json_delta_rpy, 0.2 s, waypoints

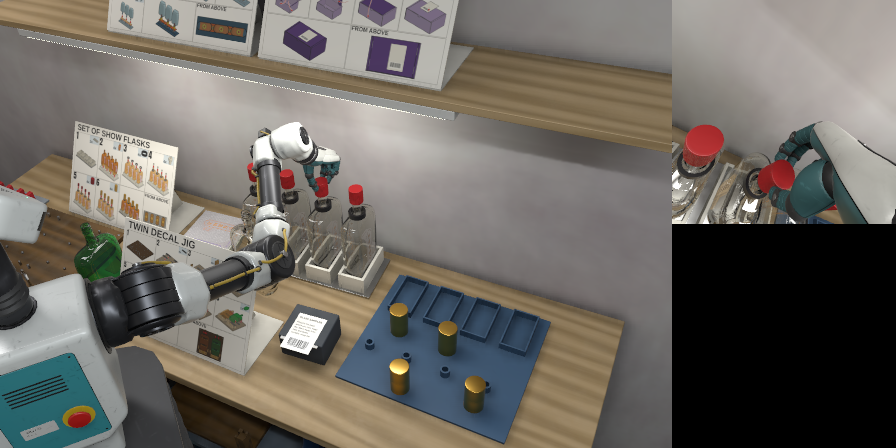R 503 -652 305, 1 1 -100, 54 -84 0, 27, tips 14 26 124, 24 68 125, 6 68 125, -10 42 56, -22 42 51. Base. Camera -814 -246 1328, 72 -24 -65, -38 -92 -8

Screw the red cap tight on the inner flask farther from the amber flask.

{"arm": {"position": {"x": 0.9, "y": 0.7, "z": -2.3}, "rotation": {"roll": -0.4, "pitch": 0.6, "yaw": -5.4}, "grip": 0.13, "thumb": {"thumb_x": 4.4, "thumb_y": 26.5, "thumb_z": -8.9}, "index": {"index_x": -2.0, "index_y": -12.7, "index_z": -3.7}, "middle": {"middle_x": -0.4, "middle_y": -13.0, "middle_z": -4.9}, "ring": {"ring_x": -0.8, "ring_y": 1.4, "ring_z": -0.7}, "little": {"little_x": 0.3, "little_y": 0.0, "little_z": -0.2}}, "base": {"forward": 0.0, "left": -0.1, "turn_left": 0.0}}
